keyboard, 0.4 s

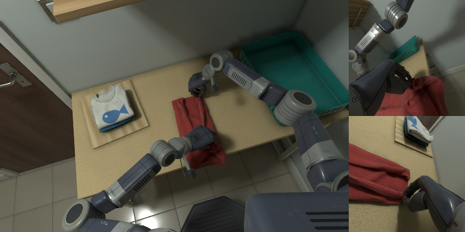R 43 847 547, 16 99 -2, -98 16 13, 0, tips 15 42 123, 20 57 125, 5 57 125, -13 52 122, -28 54 109. L 69 807 292, 32 93 20, -79 37 -48, 0, tips 16 -45 123, 23 -59 126, 4 -55 125, -13 -51 122, -27 -52 109. Base. Camera 1687, -8 88 46, 100 9 0

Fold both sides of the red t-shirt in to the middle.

R> a6 f8 s1 l2 x1 L> a20 f21 s6 i2 e1 l3
